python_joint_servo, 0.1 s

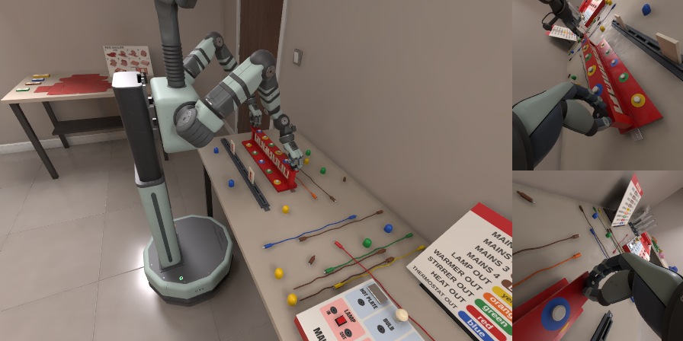R joints 132 -5 23 109 53 -17 74, 480 -222 125, 2 1 -100, 27 -96 -1, 19, tips 13 22 104, 20 54 105, 5 55 105, -8 36 47. L joints 134 23 -5 103 -29 -28 -82, 476 211 121, -1 0 -100, -25 97 0, 16, tips 12 -23 104, 19 -49 103, 7 -55 104, -8 -36 47. Torso joints 688. Base. Camera -47 -906 714, 36 72 -60, 91 -40 7
right.servo_j([2.309, -0.081, 0.395, 1.898, 0.927, -0.289, 1.288])
right.gripper.move(0.019)
right.move_thumb(0.013, 0.022, 0.104)
right.move_index(0.020, 0.054, 0.105)
right.move_middle(0.005, 0.055, 0.105)
right.move_ring(-0.008, 0.036, 0.047)
left.servo_j([2.334, 0.394, -0.090, 1.803, -0.499, -0.487, -1.427])
left.gripper.move(0.016)
left.move_thumb(0.012, -0.023, 0.104)
left.move_index(0.019, -0.049, 0.103)
left.move_middle(0.007, -0.055, 0.104)
left.move_ring(-0.008, -0.036, 0.047)
torso.move(0.688)
base.move(0.000, 0.000, 0.000)

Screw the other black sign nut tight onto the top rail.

right.servo_j([2.208, -0.108, 0.395, 1.652, 1.064, -0.641, 1.487])
right.gripper.move(0.004)
right.move_thumb(0.013, 0.044, 0.097)
right.move_index(0.018, 0.042, 0.101)
right.move_middle(0.005, 0.044, 0.101)
right.move_ring(-0.008, 0.035, 0.047)
left.servo_j([2.213, 0.345, -0.065, 1.570, -0.633, -0.837, -1.648])
left.gripper.move(0.001)
left.move_thumb(0.008, -0.049, 0.093)
left.move_index(0.018, -0.045, 0.101)
left.move_middle(0.005, -0.040, 0.097)
base.move(0.000, 0.000, -0.001)
